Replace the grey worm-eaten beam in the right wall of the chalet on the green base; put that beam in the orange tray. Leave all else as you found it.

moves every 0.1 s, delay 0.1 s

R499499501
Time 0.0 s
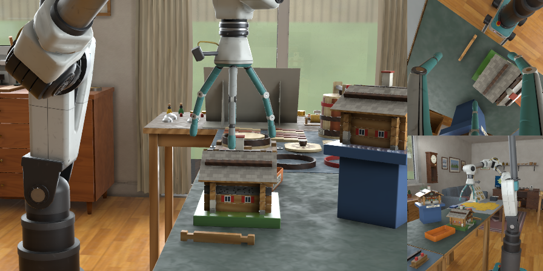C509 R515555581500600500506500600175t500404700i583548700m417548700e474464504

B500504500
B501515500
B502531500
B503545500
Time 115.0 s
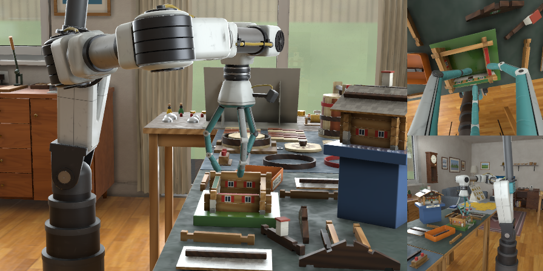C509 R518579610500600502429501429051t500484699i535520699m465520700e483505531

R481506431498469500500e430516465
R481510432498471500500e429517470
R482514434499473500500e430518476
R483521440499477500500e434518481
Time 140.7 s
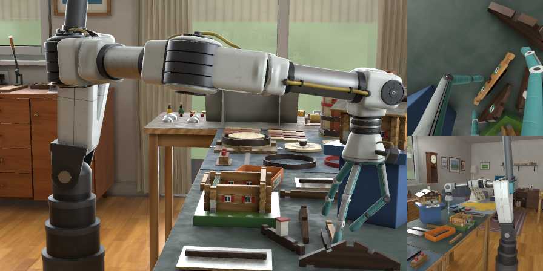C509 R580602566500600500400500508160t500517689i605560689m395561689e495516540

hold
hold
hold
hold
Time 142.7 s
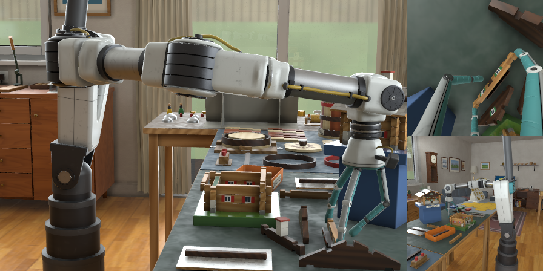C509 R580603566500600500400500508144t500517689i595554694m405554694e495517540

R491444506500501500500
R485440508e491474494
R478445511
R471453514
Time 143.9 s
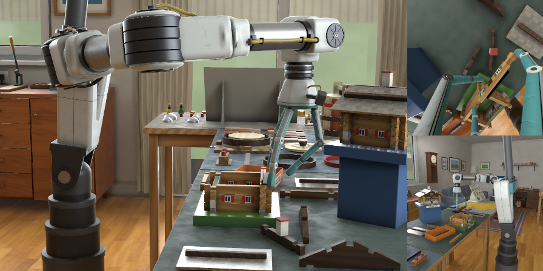C509 R547576584500600499401500510144t500517689i595554694m405554694e479505528

R454504555500501502500
R458504557
R462504559
R465504557
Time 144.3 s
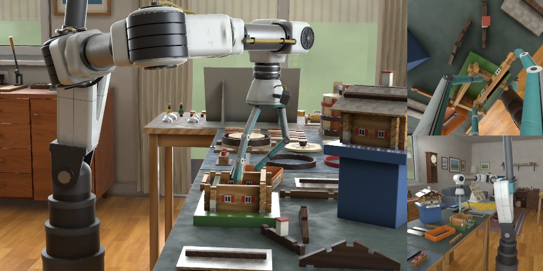C509 R532578601499600499401499511144t500517689i595554694m405554694e480504529

R470504551
R475505542
R483506529
R489508517
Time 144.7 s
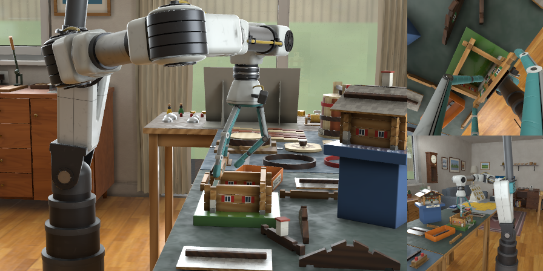C509 R523580616499600499401499511144t500517689i595554694m405554694e488503535

R495506508
hold
hold
hold
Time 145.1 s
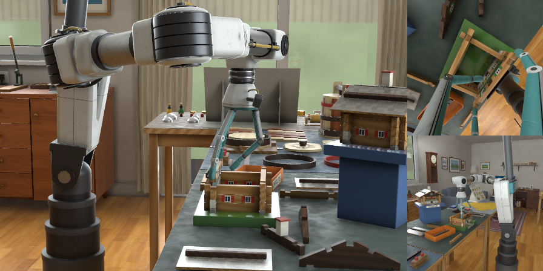C509 R521582619498600499401499511144t500517689i595554694m405554694e491504537

hold
R498499502
R497500503501498500500
R497501503e496499496
R498503502
R498504501
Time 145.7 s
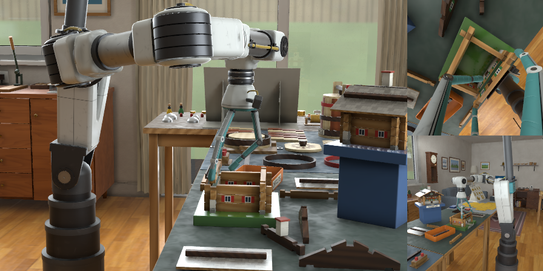C509 R521582619498600500400498510144t500517689i595554694m405554694e491504537

R499505501
R499506501500500499500
R499506501
R499506501
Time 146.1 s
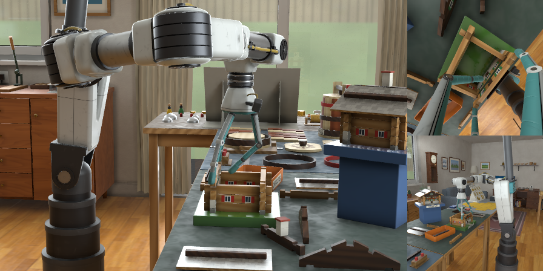C509 R521584619499600500400499509144t500517689i595554694m405554694e490504537

R499506501
R499505501
R499499501
hold
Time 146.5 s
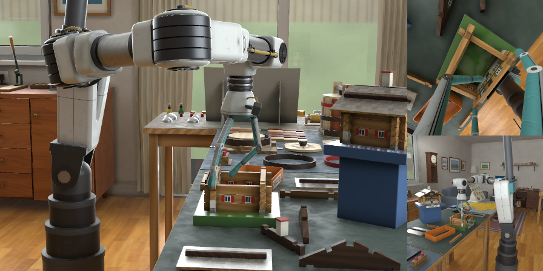C509 R521586620499600501400499509145t500517689i595554694m404554694e490505537

hold
hold
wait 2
R499498501
R500495501499500500500
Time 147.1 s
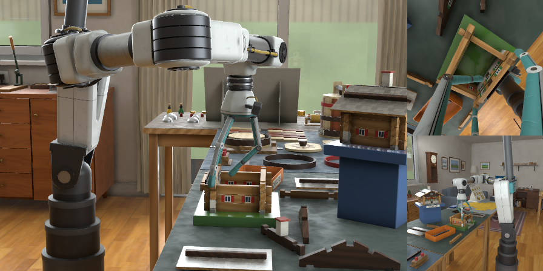C509 R521586620499600500400499509145t500517689i595554694m405554694e490505537

R500491500
R500491500499500500500
R499494501499500500500
hold
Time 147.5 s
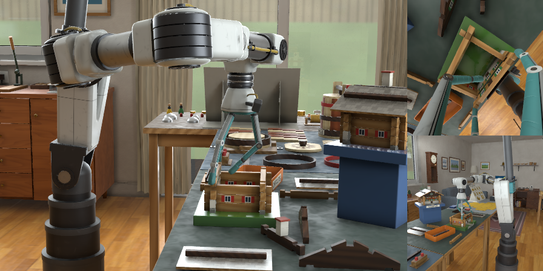C509 R521584619499600500400499509144t500517689i595554694m405554694e490504537

hold
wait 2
R499500501
R499502500
R499504500
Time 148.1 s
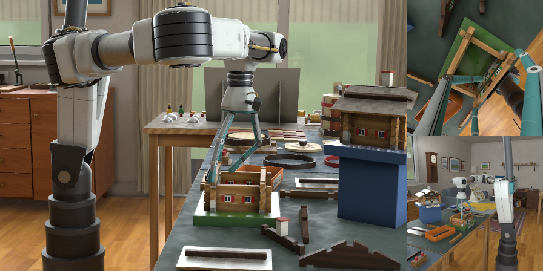C509 R521584619499600499400499510144t500517689i595554694m405554694e491504537

R499504501
R499504501
R499504501
R499504501
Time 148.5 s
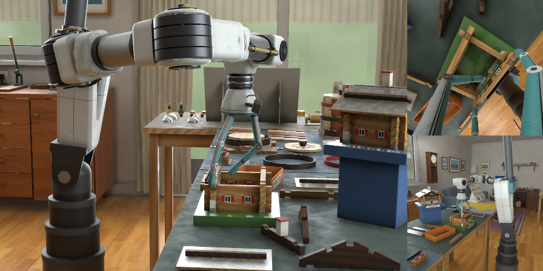C509 R521585619499600499400499509144t500517689i595554694m405554694e491505537

R499504501
hold
hold
hold
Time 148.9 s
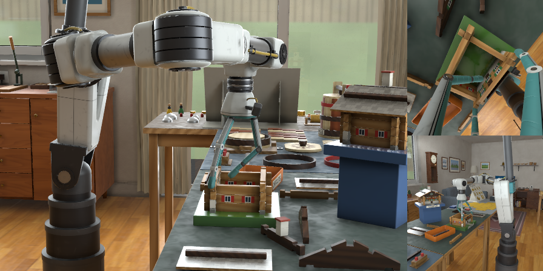C509 R521587619499600499400499509145t500517689i595554694m405554694e491505537

Ri507504496m493504496
Ri517510489m485509491
Ri522513485m479512486
Ri511507492m490506493
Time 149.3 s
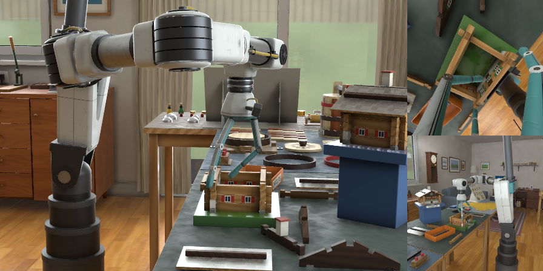C509 R521587619499600499400499510162t500517689i607561687m394561688e491505537

Ri497499502m503499502
Ri491495507m508496506
Ri492496505m507496504
Ri496498503
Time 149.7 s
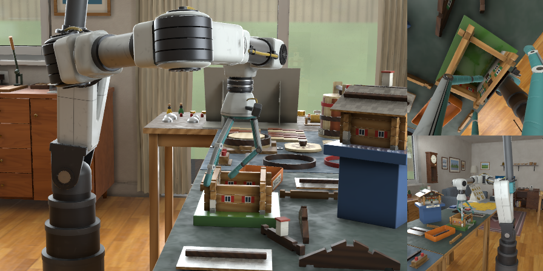C509 R521587619499600499400499509164t500517689i608562687m393562687e491505537

hold
hold
R499491501
R499483502
R498474506
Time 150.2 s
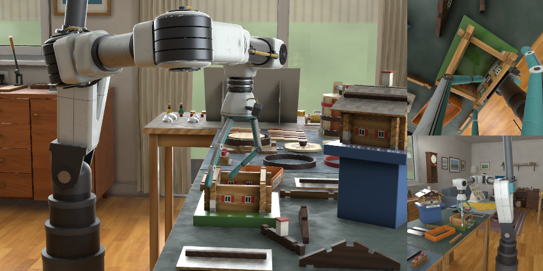C509 R521586619499600499400499509160t500517689i605560689m396560688e491505537

R496471513
R492476527501500500500
R489485542e523488526
R486497554e532490537
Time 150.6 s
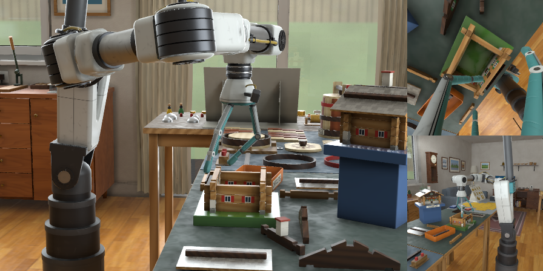C509 R520578622499600499400499509160t500517689i605560689m396560688e492502539

R485506561
R483512565
R482516565
R482518565
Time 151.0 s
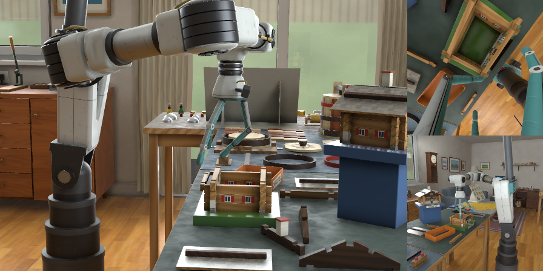C509 R515579640499600500400499509160t500517689i605560689m396560688e504499554

R483519565501500499500
R482520565e528505562
R483520565
R483519563
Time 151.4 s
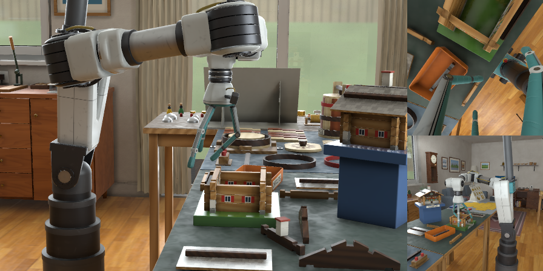C509 R510585661499600500400499510160t500517689i605560689m396560688e515500574

R484518560
R485517552
R488516543
R491514529
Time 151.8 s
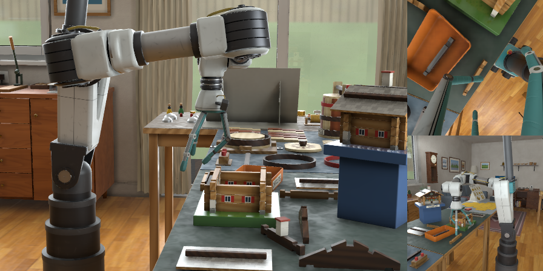C509 R505592680499600500400499510160t500517689i605560689m396560688e521503595

R495512518
R497508509
hold
hold
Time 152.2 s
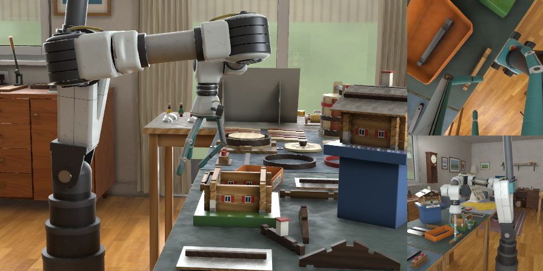C509 R503596688500600500400500510160t500517689i605560689m396560688e522506603

hold
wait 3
R500500500
hold
hold
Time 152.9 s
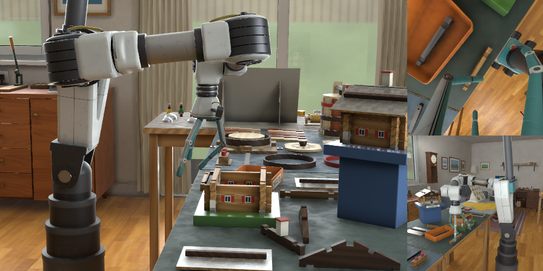C509 R503596688500600500400500510160t500517689i605560689m396560688e522506603

hold
Rt500486507i493496504m507496505
Rt500477509i481489510m522487511
Rt500478508
Rt500481504i475486510m525486510
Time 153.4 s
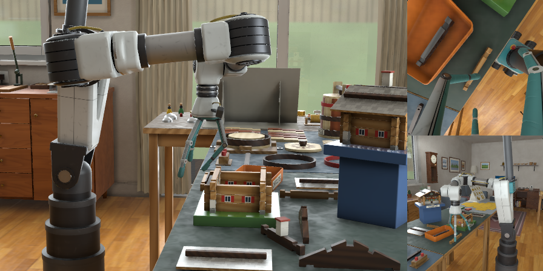C509 R503597688500600501400500510137t500503695i597556693m404555693e522506603

Rt500489502i475486508m525486507
Ri477487507m524486506
Ri483490503m518490503
Ri488493500m513492500
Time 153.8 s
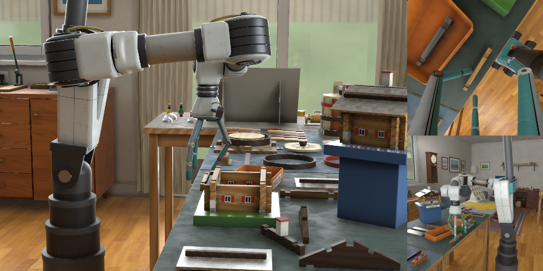C509 R503597688500600500400500510096t500485699i566538705m437536705e522506603

Ri491495499m509495499
Ri492495498m508495498
Ri491495498m508495498
Ri491495498m508495497
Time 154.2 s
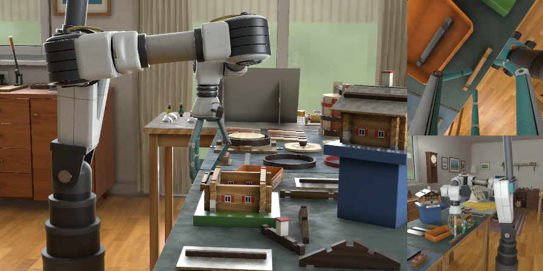C509 R503597688500600500400500510074t500485699i551530705m452528704e522506603

Ri491495497m508496497
Ri491495497m507496497
Ri492496497
hold
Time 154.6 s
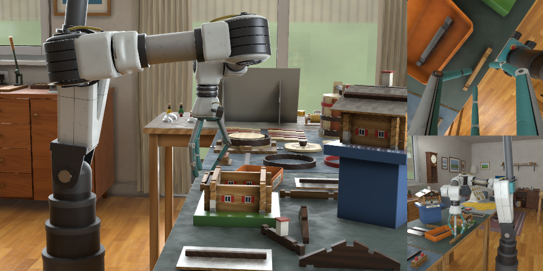C509 R503597688500600500400500510056t500485699i539523701m463521700e522506603

hold
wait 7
R498507501499500499500
R498514501
R498519501
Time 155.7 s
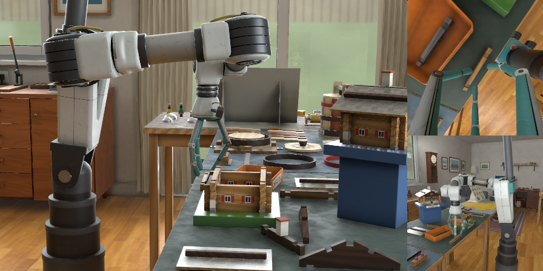C509 R503598688500600500400500510051t500485699i535521699m465520700e522507604

R498518501
R499514501
R499509501
R499505501
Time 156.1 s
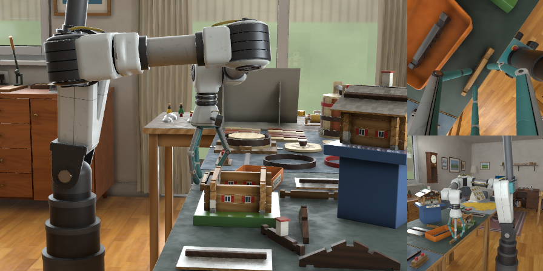C509 R502603688500600500400500510051t500485699i535521699m465520700e523509605

hold
hold
hold
Rt500509500i490494500m510494500
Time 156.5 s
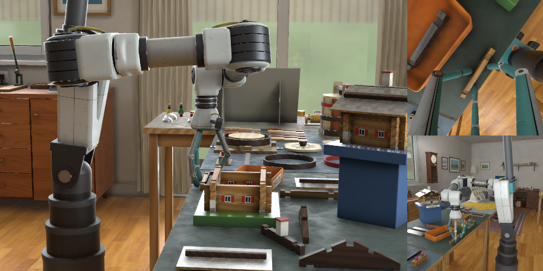C509 R502604688500600500400500510051t500485699i535521699m465520700e523510605

Ri488493500m512493500
hold
hold
Rt500503500i497497500m505497500
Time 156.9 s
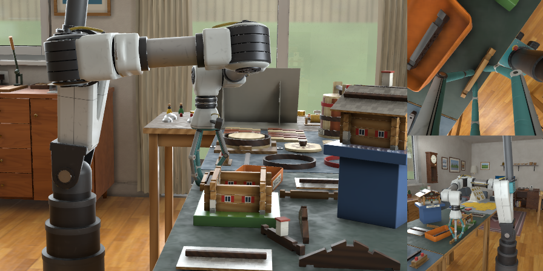C509 R502604688500600500400500510030t500492700i524515700m475515700e523510605

Rt500505499i497496500m505496499
Rt500506499i496494500m506495499
Rt500507498m504495498
Rt500508497i497493498m503495498
Rm501495498
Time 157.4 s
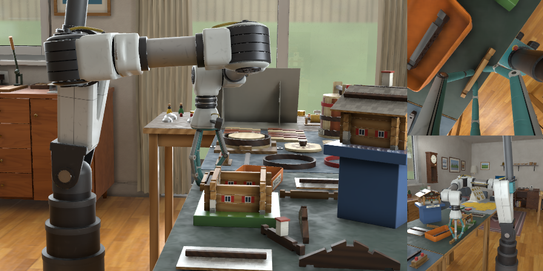C509 R502604688500600500400500510027t500493700i523514700m478514700e523510605

hold
hold
hold
R499493501500499500500
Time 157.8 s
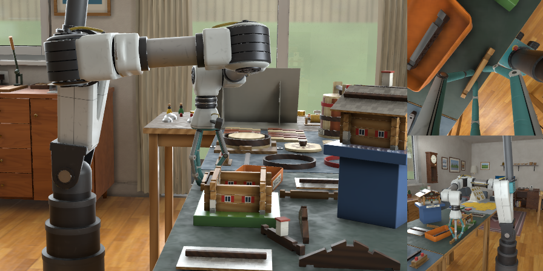C509 R502604688500600500400500510026t500493700i522513699m478514699e523510605

R500486499500496500500
R503473491500489500500
R506464482500481500500
R511461472500473500500
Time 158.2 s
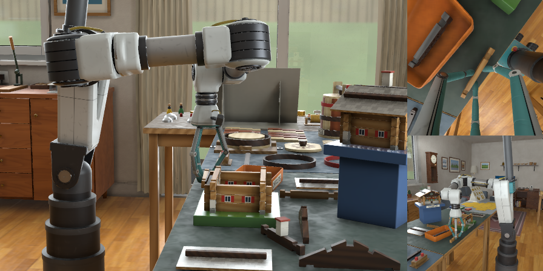C509 R503601687500600500400500505026t500493700i522513699m478514699e523508603

R513463465500467501500
R515468462500464500500
R515473461500462500500
R514477462500461500500
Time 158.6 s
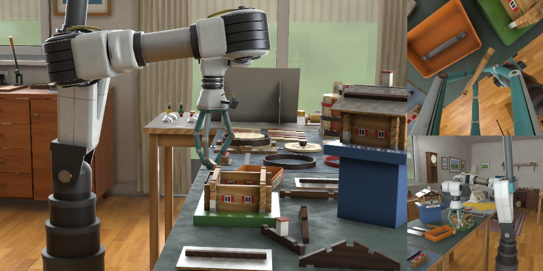C509 R507589677500600501404500473026t500493700i522513699m478514699e520503590

R514479463499461500500
R514480463499461500500
R514481463500461500500e483497459
R515481461500461500500
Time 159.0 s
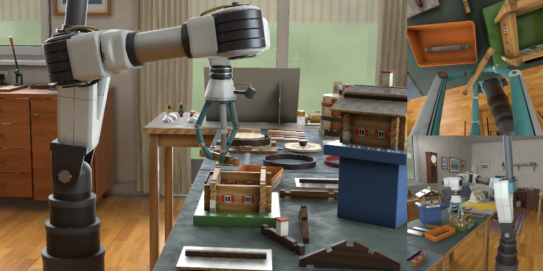C509 R512582665500600501424500435026t500493700i522513699m478514699e516502576

R515481460500462500500
R516482457500462500500
R517485454500463500500
R516494456500468500500
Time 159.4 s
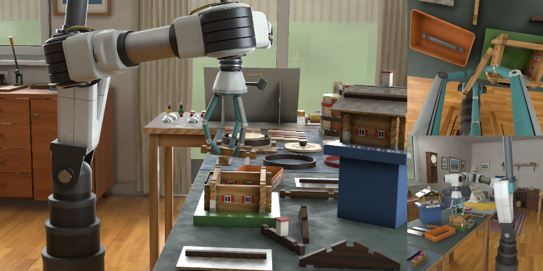C509 R518576650499600501463501407026t500493700i522513699m478514699e508502559

R514503462500475500500
R509509475499484500500
R505511487499490500500
R502508496
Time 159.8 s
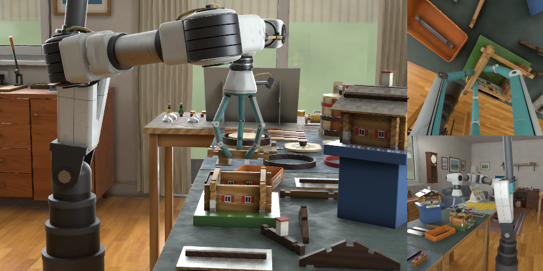C509 R523576638499600501489501401026t500493700i522513699m478514699e503505551

hold
hold
R499500501500500499500
hold
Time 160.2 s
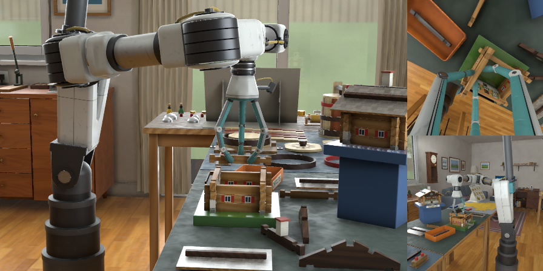C509 R523578637499600501492501400026t500493700i522513699m478514699e503506551

hold
hold
R499500501501501499500
R499502501503502498500
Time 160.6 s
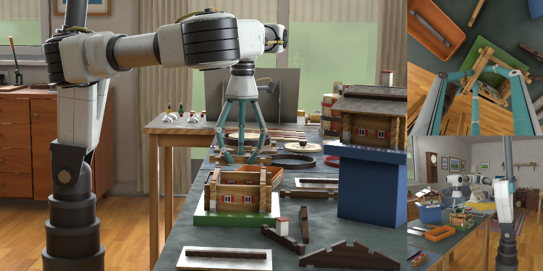C509 R523578637500600501492501400026t500493700i522513699m478514699e503506550

R499504501503502497500
R499505501
R500506501
R500507501
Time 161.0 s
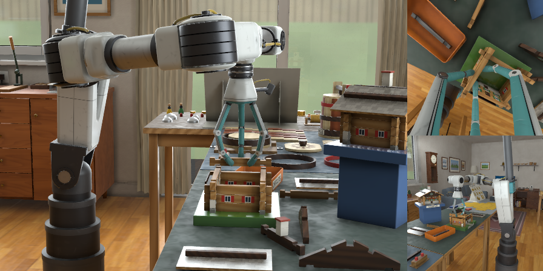C509 R523580637502600504490504401026t500493700i522513699m478514699e502507549

R499507501
R499507501
R499505501
R499503501
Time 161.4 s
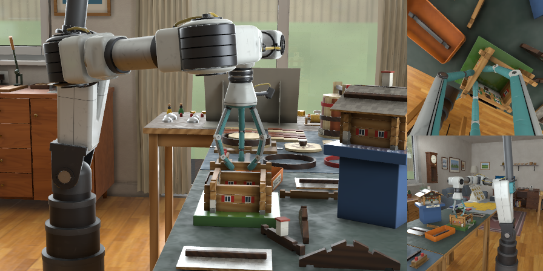C509 R523583637502600504490504401026t500493700i522513699m478514699e502508548

hold
hold
hold
Rt500489500i513507500m488507500
Rt500489499i517510500m483510500
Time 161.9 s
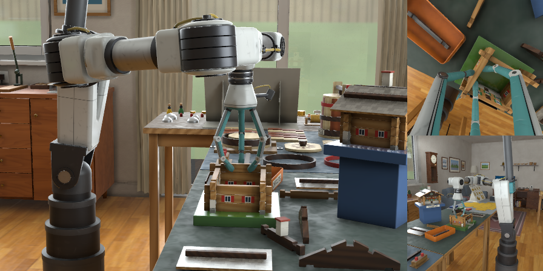C509 R523583637502600504490504401027t500492700i523513699m478514699e502509548

Rt500489498i517510500m483510500
Rt500496500i507505500m492504500
Rt500501501i499499500m501499501
Rt500503501i496498500m504497501
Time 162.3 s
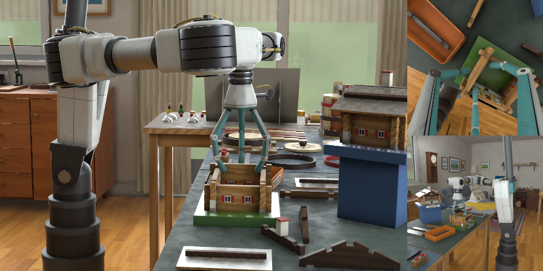C509 R523583637502600504490504401061t500480699i540523699m461523699e502509548

Rt500503500i496498500
Rt500502500
Rm501499500
Ri499499500
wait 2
R499490501e497493497
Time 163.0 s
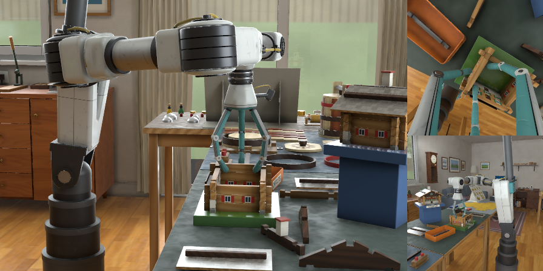C509 R523583637502600504490504401051t500485700i535520700m465520700e502509548

R500481502
R503471506
R509469512
R520480524
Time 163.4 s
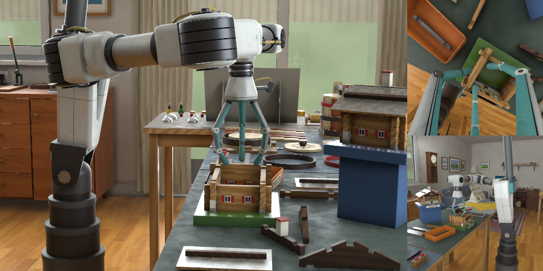C509 R525576639502600504490504401051t500485700i535520700m465520700e502504550

R530496535499500501500
R540514542
R547526543498500501500
R553532535
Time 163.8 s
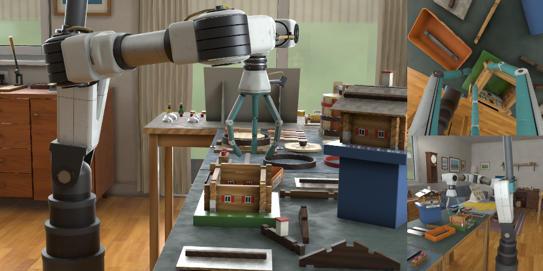C509 R534577649501600503490503401051t500485700i535520700m465520700e509504559

R558534525498500500500
R561533512e516516533
R562532502e512518526
R556529497499500499500e509516522
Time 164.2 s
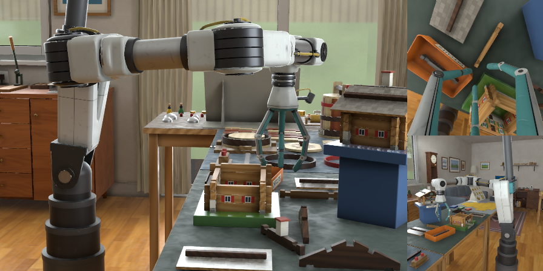C509 R553588656499600501490501400051t500485700i535520700m465520700e516510573

R546526495
R531521496499500499500
R518516498
R508510499
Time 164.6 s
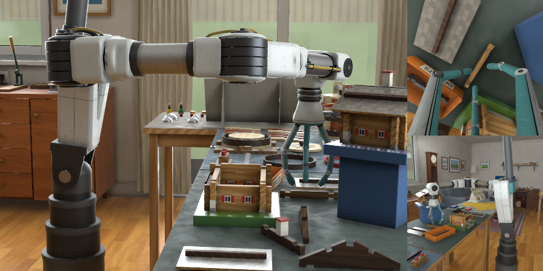C509 R567596655499600500490500400051t500485700i535520700m465520700e519515580

hold
R500501501
hold
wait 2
R499507501
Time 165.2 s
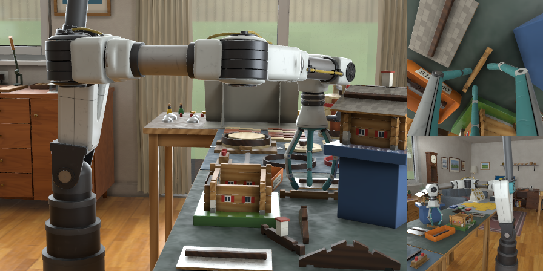C509 R569598655500600500490500400051t500485700i535520700m465520700e519516581

R499514502
R499518501
R500514501
R499508501
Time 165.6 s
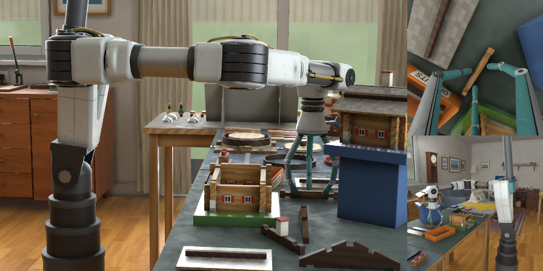C509 R569603655500600500490500400051t500485700i535520700m465520700e519518582

hold
hold
hold
hold
Rt500509500i488493500m512493500
